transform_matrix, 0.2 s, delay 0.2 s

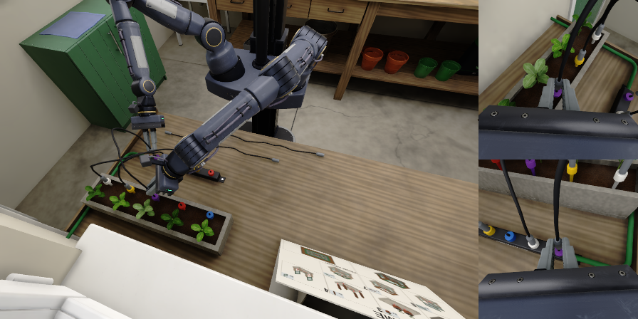R 551 -276 92, 69 26 -68, 35 -94 0, 12. L 725 -147 152, 37 -64 -68, -86 -51 0, 12. Base. Camera 913 250 776, -50 -22 -84, -32 94 -6
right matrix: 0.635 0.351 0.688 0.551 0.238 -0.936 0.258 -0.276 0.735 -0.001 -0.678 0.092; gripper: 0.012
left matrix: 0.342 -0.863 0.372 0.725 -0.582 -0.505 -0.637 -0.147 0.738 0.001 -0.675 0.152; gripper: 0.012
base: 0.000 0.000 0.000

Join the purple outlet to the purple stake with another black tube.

right matrix: 0.633 0.352 0.690 0.551 0.239 -0.936 0.259 -0.276 0.737 0.001 -0.676 0.084; gripper: 0.000
left matrix: 0.341 -0.862 0.374 0.726 -0.582 -0.506 -0.636 -0.148 0.738 -0.001 -0.675 0.144; gripper: 0.000
